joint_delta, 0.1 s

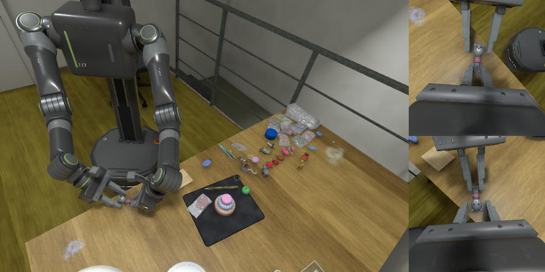R joints 61 -15 34 38 -68 117, 659 176 768, 10 70 -71, 99 -15 0, 40. L joints 55 22 40 53 -102 -97, 667 233 766, -8 -56 -82, -99 14 0, 17. Torso joints 586. Camera 1056 397 1510, -70 8 -71, 2 100 9

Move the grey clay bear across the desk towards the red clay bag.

R505499487503509497500 L501500495499502497515
